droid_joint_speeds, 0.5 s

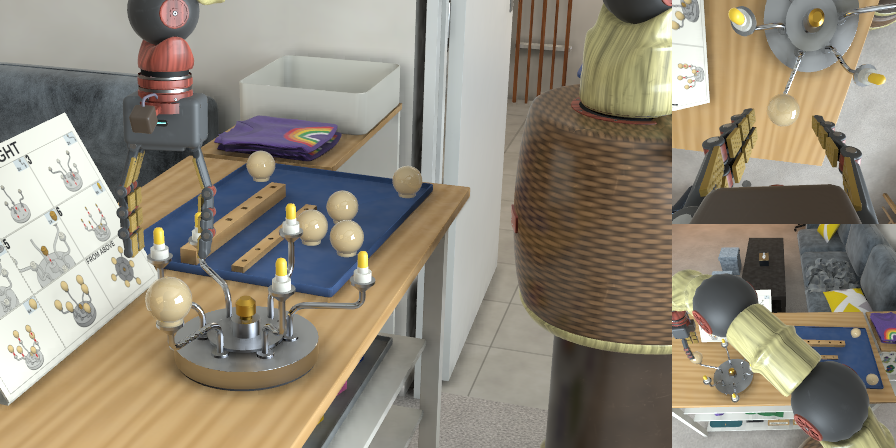R joints -31 44 21 58 5 53 124, 679 416 1087, 1 9 -100, -100 10 0, 74. Torso joints 411. Base. Camera 436 1673 1602, 3 -93 -36, -100 -3 0

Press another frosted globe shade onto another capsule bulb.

[0.20, -0.53, 0.23, 0.56, 0.00, -0.22, -0.45, 0.44, 0.000, 0.000, 0.000, 0.000]
